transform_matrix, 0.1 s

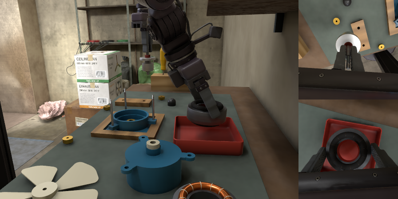R 665 -51 954, 43 16 -89, 34 -94 0, 90. L 457 245 1061, 0 0 -100, -41 -91 0, 9. Base. Camera 656 -604 1131, -22 93 -29, 98 22 -3
right matrix: 0.837 0.342 0.427 0.665 0.305 -0.940 0.155 -0.051 0.454 0.000 -0.891 0.954; gripper: 0.090
left matrix: 0.910 -0.414 0.001 0.457 -0.414 -0.910 -0.003 0.245 0.002 0.002 -1.000 1.061; gripper: 0.009
base: 0.000 0.000 0.000

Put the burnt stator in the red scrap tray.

right matrix: 0.835 0.342 0.431 0.665 0.302 -0.940 0.160 -0.051 0.460 -0.003 -0.888 0.952; gripper: 0.081
left matrix: 0.910 -0.414 0.001 0.457 -0.414 -0.910 -0.003 0.245 0.002 0.003 -1.000 1.062; gripper: 0.000
